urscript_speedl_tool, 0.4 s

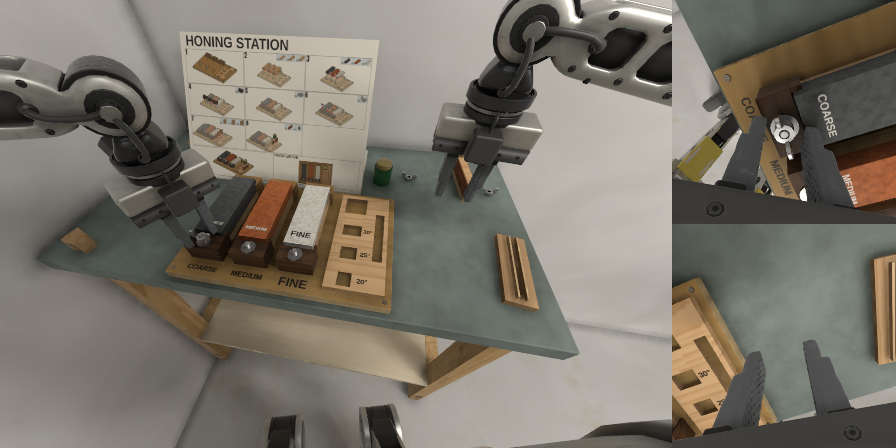R 190 256 301, 0 100 0, 95 0 -32, 32. L -223 307 255, 0 100 0, 68 0 73, 30. Base. Head -5 48. Camera 382, 0 75 67, 100 0 0

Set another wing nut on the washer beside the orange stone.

speedl(in_tool([0.191, 0.127, 0.056, 0.01, 0.01, 1.42]), a=5) # right
rq_move(192) # right
speedl(in_tool([0.021, -0.123, -0.079, 0.00, 0.00, 0.00]), a=5) # left
rq_move(187) # left
set_base([0.000, 0.000, 0.000])
set_head([0.00, 0.00])
